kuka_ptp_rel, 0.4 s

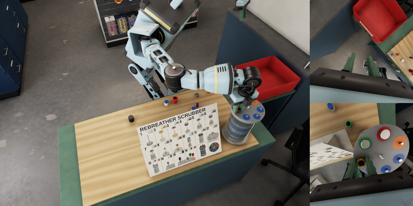R joints 123 42 -86 65 89 -97 -112, 629 -369 282, 3 -2 -100, 72 69 1, 25. L joints 148 67 -97 119 101 -92 45, 453 312 374, 25 -4 -97, -14 -99 0, 34. Torso joints 398. Base. Camera 597 -1059 1084, -34 53 -78, 87 49 -5

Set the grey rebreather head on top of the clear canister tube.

R: PTP_REL {A1 -1.08, A2 0.04, A3 0.00, A4 0.14, A5 -0.37, A6 0.96, A7 0.07}
R: GRIP(0.0)
L: PTP_REL {A1 -0.05, A2 -0.15, A3 -0.03, A4 -0.16, A5 -0.02, A6 0.03, A7 -0.02}
